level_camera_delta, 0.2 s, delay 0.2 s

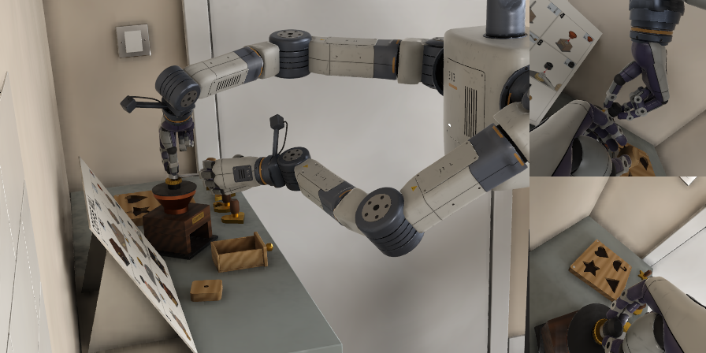R -237 558 1798, 0 100 0, -23 0 97, 19, tips 15 28 124, 25 61 126, 6 62 125, -10 43 56, -22 42 51. L -147 565 1815, -45 17 88, 89 0 46, 12, tips 15 -34 124, 21 -60 126, 4 -60 125, -12 -61 122, -27 -63 109. Camera 747, -2 31 95, 100 6 0

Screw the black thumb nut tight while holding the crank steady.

R500501500500427500510t499498500i499508500m500507500r500498506l501497504 L500500500t501500500i500499500m500500499l500500500
